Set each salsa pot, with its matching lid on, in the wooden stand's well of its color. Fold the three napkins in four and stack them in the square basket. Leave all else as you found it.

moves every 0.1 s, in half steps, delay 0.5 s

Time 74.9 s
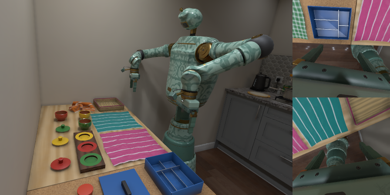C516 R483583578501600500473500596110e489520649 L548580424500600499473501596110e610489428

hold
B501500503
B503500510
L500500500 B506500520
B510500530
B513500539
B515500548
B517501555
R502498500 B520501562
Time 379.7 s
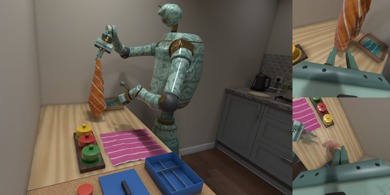C516 R423530537471587459409462483002e458517620 L451592521419547536541500591030e531559439

R502498500509482510500 L501500496500504500500
R502498502509482508500 L501500494500504500500
R502498502509482508500 L501500494500504500500
R502498502509480508500 L501500496500504500500
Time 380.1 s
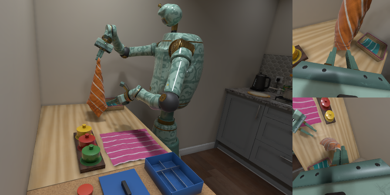C516 R423530538472588461415458468002e458517620 L451593520421547538544500590030e531557437

R502500502509480508500 L501500496500504500500
R500498502509482508500e499504492 L499500494500504500500
R500498502509482508500 L501500494
R502498500509482508500 L501500494500504500500
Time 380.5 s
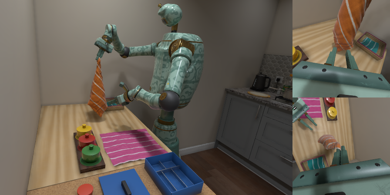C516 R423530538471588463423456454002e458516619 L451593519422547541546500589030e531556435

R502498502509482508500 L501498496
R502498502509480508500 L499498496500504500500
R502498502509478508500 L499500496500504500500
R502498500509478508500 L499500496500504500500
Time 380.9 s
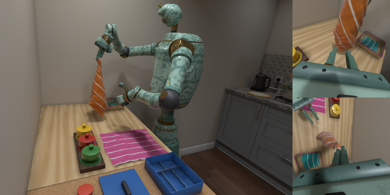C516 R423530538472589464432455442002e457516618 L451593518423547543549500587030e530554434

R502498500509478508500 L499500496500504502500
R502498502509478508500 L499500496500504500500
R502498502509478506500 L499500496500504500500
R502498502509478506500 L499500496500506500500
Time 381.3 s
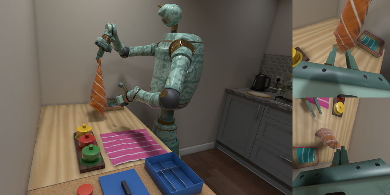C516 R423530539471590467444456430002e457516618 L451593517424547545551500586030e530552432

R502500502511478508500 L499500496
R502498502509478508500 L499500496500504500500
R502498502509478506500 L499500496500504500500
R502498502509478506500 L497498495500504500500
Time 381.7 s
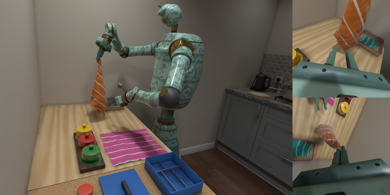C516 R424530539472590468459458419002e457516617 L450593516425547547553500584030e530551431

R502500502509478506500e501504494 L497500495500504500500
R502498502509478506500 L499500496500506500500
R502498502511478508500 L499500496
R502498500509476508500 L499500496500504500500
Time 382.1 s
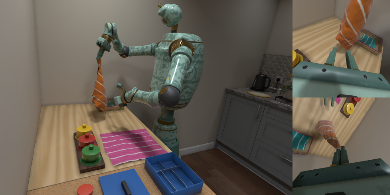C516 R424530539473591470478463410002e457515616 L449593515427547550557500582030e529549430

R502500500509476506500 L498500498500504500500
R502500502509478506500 L498498498500504500500
R502498502509478508500 L497498495500504500500
R502498502509480508500 L499500496500504500500
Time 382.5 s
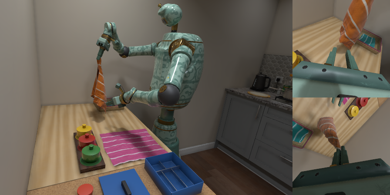C516 R424530540474592471493469405002e457515615 L449593514429547552559500581030e528547428

R502498502507482505500 L499500496500504500500
R500498502506486503500
R500498502504490503500 L500500498500502500500
Re501506494
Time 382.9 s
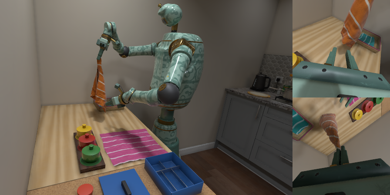C516 R424529540474593474513476404002e457515614 L448593513430547554562500579030e527545428

R502500500502498500500
hold
hold
hold
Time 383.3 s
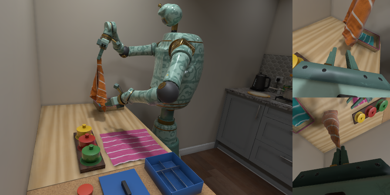C516 R424529541474593475527482405002e457515614 L448593512432547556564500577030e526544427

hold
hold
hold
hold
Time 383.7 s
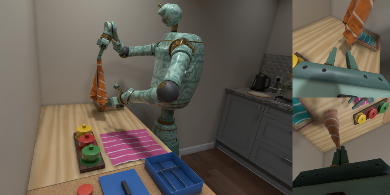C516 R424529541474593476529484406002e457516613 L448594512432547557564500577030e526543427

hold
hold
hold
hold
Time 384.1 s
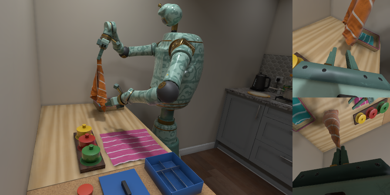C516 R424529541474593476529484406002e457516613 L448594512432547557564500577030e526543427

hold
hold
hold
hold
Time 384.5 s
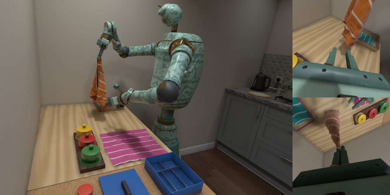C516 R424529541474593476529484406002e457516613 L448594512432547557564500577030e526543427

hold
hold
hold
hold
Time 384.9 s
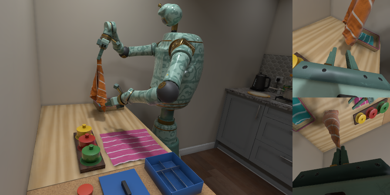C516 R424529541474593476529484406002e457516613 L448594512432547557564500577030e526543427

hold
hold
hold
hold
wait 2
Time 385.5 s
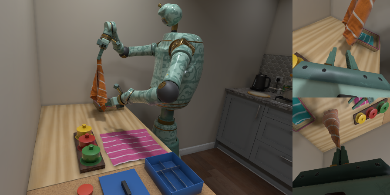C516 R424529541474593476529484406002e457516613 L448594512432547557564500577030e526543427

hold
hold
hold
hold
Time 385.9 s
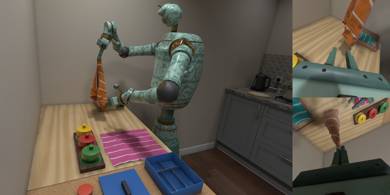C516 R424529541474593476529484406002e457516613 L448594512432547557564500577030e526543427

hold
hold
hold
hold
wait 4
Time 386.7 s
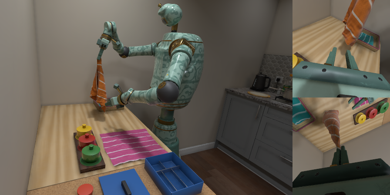C516 R424529541474593476529484406002e457516613 L448594512432547557564500577030e526543427

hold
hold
R502498500500494500500 L500498502500502500500
R504498501500486500500 L501496506498504500500
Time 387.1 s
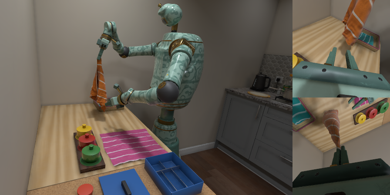C516 R424529541474593476529484406002e457516613 L448594512432547557564500577030e526543427

R504498503500480500500 L501494508498504498500
R503498505500476500500 L500494510498506498500
R505498505500474500500 L500494510496508497500
R506500503500472500500 L502494511496506497500
R506500503500472500500 L502494511496506497500
R506498503500474500500 L502494511496506497500
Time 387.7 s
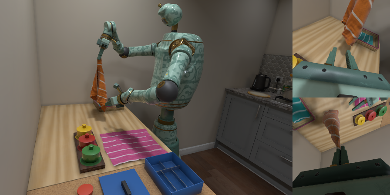C516 R425529541476593474536484408002e457516613 L448593512433548557566500576030e525543427

R506498503500474500500 L503492509498506498500
R506498503500474500500 L503494509499508496500
R506498503500474500500 L500494510497508495500
R505498505500474500500e501510494 L500494510496506497500
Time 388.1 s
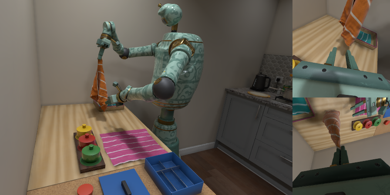C516 R425529541481593470553484417002e458518614 L448592515437550559569500573030e521540426

R505500505500472500500 L502494511496506497500
R506500503500472500500 L502492511496506497500
R506498503500474500500e499492506 L502492511496506497500
R507498505500474500500 L502494511498508498503
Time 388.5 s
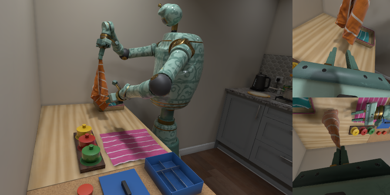C516 R426529542488593466569484429002e458520614 L448591517442553562573500569030e517537426

R505498505500476502500 L502494511498506498500
R506498503500478502500 L502494511496506497500
R506498503502478502500 L502494511496506497500
R506498503501480504500e498490510 L500494510498504498500
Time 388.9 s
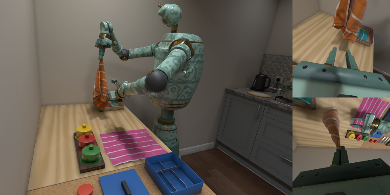C516 R427529543494593465580483443002e458521613 L448590519445555562575500566030e513533426

R506500503501480504500 L500494512498504498500
R506498503499480504500e499492508 L502494512498506500500
R506498503499480504500 L502494511496506499500
R506498503499480504500 L500494510496504497500e479480507
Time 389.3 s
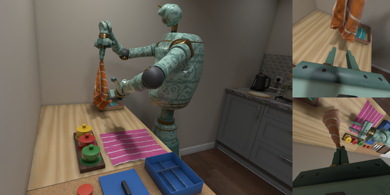C516 R428528544500593464590484460002e458520614 L449588521449558564579500562033e509530427

R506498503499480504500 L502494511498504498500e481482507
R504500503501482504500 L502494511498504498500
R506500503501482504500 L500494510498504498500
R506498503499480504500 L500496510498506500500
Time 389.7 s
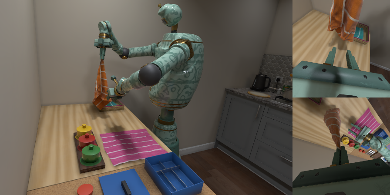C516 R429528544503593465596488475002e458518615 L449587524452559565581500559033e505527428

R506498503499480504500 L502496511496506499500
R506498503501480504500 L502494511496504497500
R504498503501480504500 L500494510498504498500
R506500503499480504500e499490508 L502494511498504500500
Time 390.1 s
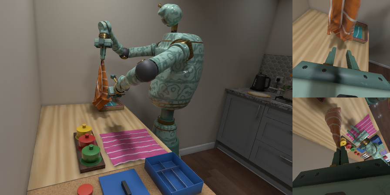C516 R430528545505594465599491489002e458518615 L449586526455561565583500556033e501524430

R506500503499480504500 L502494511496504499500
R505498505499480504500 L500494512496506497500
R506498503499480504500 L500496512498506498500
R504498503501480504500 L500494510498504498500
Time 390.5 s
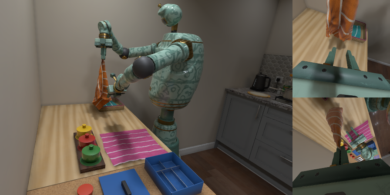C516 R431528546507594466600494504002e458518615 L449585528459563566585500553033e498521432

R504498503501482504500 L503494509498504498500
R506498503499484504500 L503494509498504500500
R504498503500488502500 L503496507498504500500
R502498502500492500500 L501498504
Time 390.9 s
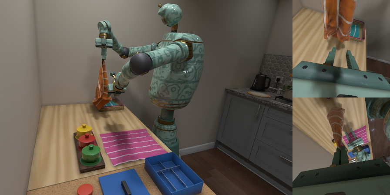C516 R432528546509594467598496517002e457517616 L449584530461565566586500551033e495518434

hold
R502500500
hold
L502498502
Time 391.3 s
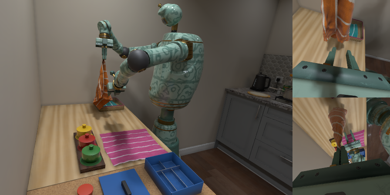C516 R433528547511594469595499531002e457517615 L449583532464566566588500548033e492515436

hold
hold
hold
hold
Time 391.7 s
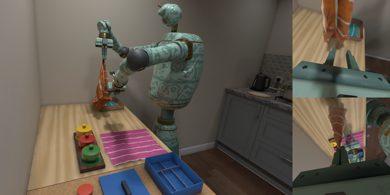C516 R433528547512594469594499534002e457517615 L449583533465566566588500547033e491514436

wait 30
L494500497500500500503
L485498493500502500504
L477498492
L473498491498502500500
L471498491
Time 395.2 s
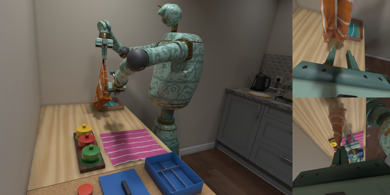C516 R433528547512594469594499534002e457517615 L449583533465566566588500547033e491514436

L469498491500502500504
L469500491500502500500
L469500493498502500500
L472506499
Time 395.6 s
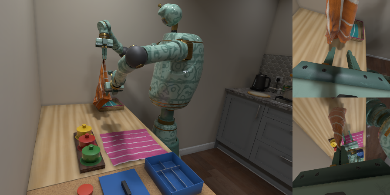C516 R433528547512594469594499534002e457517615 L445583531466566566589500546037e489511437

L474512508
L481518515
L487520520
L490520521
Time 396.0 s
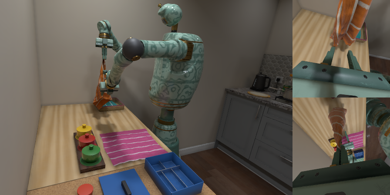C516 R433528547512594469594499534002e457517615 L438583529467567567589500545041e485504442

L493518519
L494512513
L494508509
hold
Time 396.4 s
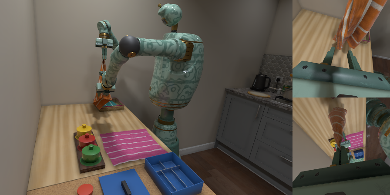C516 R433528547512594469594499534002e457517615 L433586532467567566590500544041e481502448

hold
hold
hold
hold
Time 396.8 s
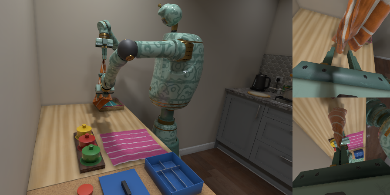C516 R433528547512594469594499534002e457517615 L431589535467567566590500544041e479506452

hold
hold
hold
hold
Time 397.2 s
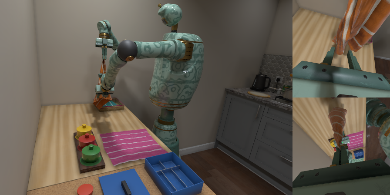C516 R433528547512594469594499534002e457517615 L431590536467567566590500544041e478506453

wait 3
L505492493
L509484485
L513476480502498500500
L518472477
L524470478500498502500
L529474483500496502500
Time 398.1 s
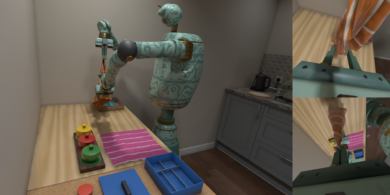C516 R433528547512594469594499534002e457517615 L431590535467567566590500544041e478506453

L528482490502488500500
L523488496502480500500
L522490500502476500500
L524490502502474502500
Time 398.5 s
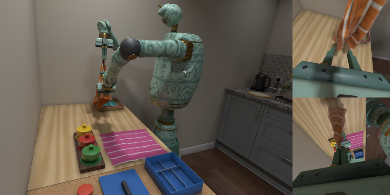C516 R433528547512594469594499534002e457517615 L434585531466567566589500546041e482504447

L526492504502474502500
L528492505502476500500
L530492505502476500500
L531494507502476502500
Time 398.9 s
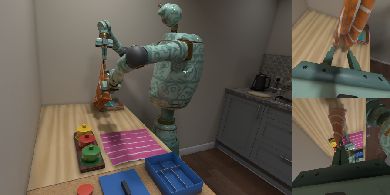C516 R433528547512594469594499534002e457517615 L440581529459566562583500555041e490512437

L529494507502476502500
L525494506500478502500
L520494503500484500500
L514496502500490500500
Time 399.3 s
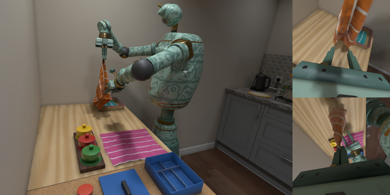C516 R433528547512594469594499534002e457517615 L445580529448565555573500568041e497524434

hold
hold
hold
R502500500502508498500
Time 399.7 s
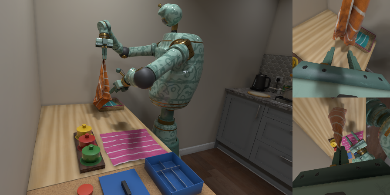C516 R433528547512594469594499534002e457517615 L451578531438564546560500580041e500533436

R502498500503518496500
R500498500503528492500
R500500500504536488500
R502500500505546485500
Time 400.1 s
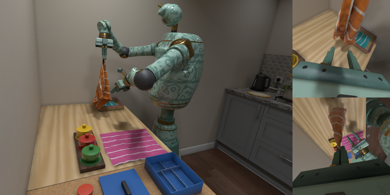C516 R433528547512594469594499534002e457517615 L453578531436564543556500583041e500535437

R502498500505552481500
R500498500507556481500
R500498500507556481500
R502498500507556483500e500488510
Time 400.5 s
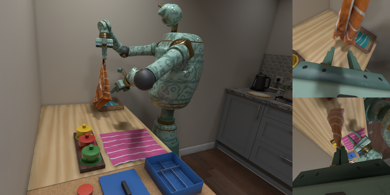C516 R433528547511595469598494518002e457515616 L453578531437564543556500583041e500535437

R502500500507556483500
R502500500507556481500
R500498500505556481500
R500498500507558483500
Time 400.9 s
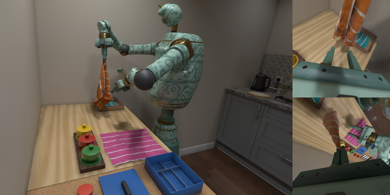C516 R433528547512595470596481478002e457512619 L453578531437564543556500583041e500535437

R502500500507558481500
R502498500507556481500
R502498500507556481500
R500498500505556483500
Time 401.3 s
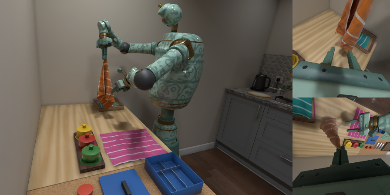C516 R433528547512595470578472444002e457508621 L453578531437564543556500583041e500535437

R500498500505556483500
R502498500507556481500
R502498500507556481500
R502498500507556481500
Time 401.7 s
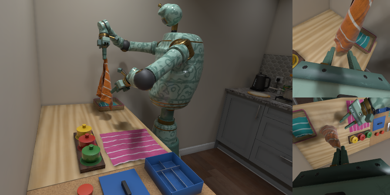C516 R433528547512595470537467413002e457503623 L453578531437564543556500583041e500535437

R502500500507556481500
R500500500507556481500
R500498500507556483500
R502498500507556483500
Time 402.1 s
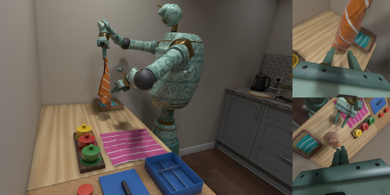C516 R433528547512594469493470405002e457499625 L453578531437564543556500583041e500535437

R502498500507556481500
R502500500507558481500
R500498500507556483500
R500498500505556481500
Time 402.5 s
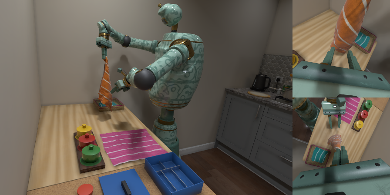C516 R433528547513594469450479416002e458495626 L453578531437564543556500583041e500535437

R500498500505556481500
R502500502507558481500
R502498500507558481500
R500498500507556483500
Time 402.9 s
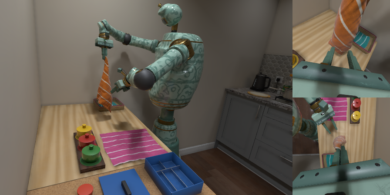C516 R433528547512594469417493444002e458490627 L453578531437564543556500583041e500535437

R500500500507556483500
R502500500507556481500
R502498500507556481500
R500498500507556481500
